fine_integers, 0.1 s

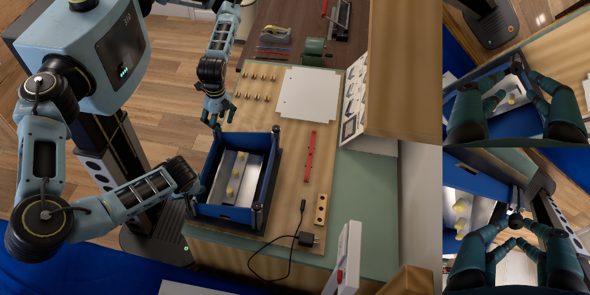R 283 -174 942, -19 34 -92, -87 -49 0, 19, tips 18 -18 131, 19 17 131, -19 6 130, -19 -6 130. L 311 83 953, 0 0 -100, 48 88 0, 36, tips 19 26 131, 19 -26 131, -19 -26 131, -19 26 131. Base. Camera 588 -615 1793, -23 56 -79, 96 27 -9
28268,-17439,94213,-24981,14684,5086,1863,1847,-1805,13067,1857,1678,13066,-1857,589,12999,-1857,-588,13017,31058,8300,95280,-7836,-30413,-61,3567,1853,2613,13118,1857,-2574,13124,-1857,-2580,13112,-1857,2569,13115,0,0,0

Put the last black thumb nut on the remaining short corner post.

28364,-17510,94031,-24985,14689,5056,305,1847,-1164,12843,1857,678,12743,-1857,-186,12666,-1857,260,12653,31062,8318,95279,-7836,-30415,-64,3608,1853,2565,13122,1857,-2632,13147,-1857,-2588,13135,-1857,2607,13122,4,8,1
